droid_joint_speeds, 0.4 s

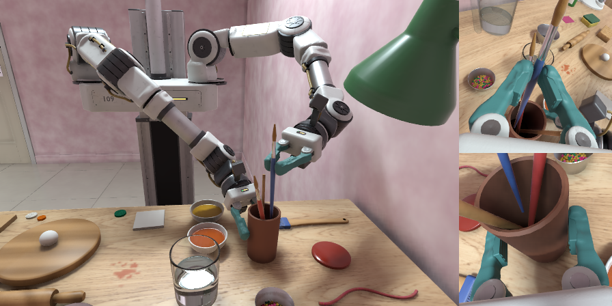R joints -29 98 44 54 21 -46 124, 519 276 57, 82 37 -44, 42 -91 0, 60. L joints 72 79 52 86 30 46 -121, 549 291 206, 59 -76 -28, -78 -63 5, 6. Torso joints 716. Camera 956 170 380, -93 9 -35, 9 100 1

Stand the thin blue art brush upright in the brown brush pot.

[0.00, 0.00, 0.00, 0.00, 0.00, 0.00, 0.00, 0.30, -0.13, 0.23, -0.11, -0.23, -0.05, 0.02, -0.07, 0.95, 0.000]
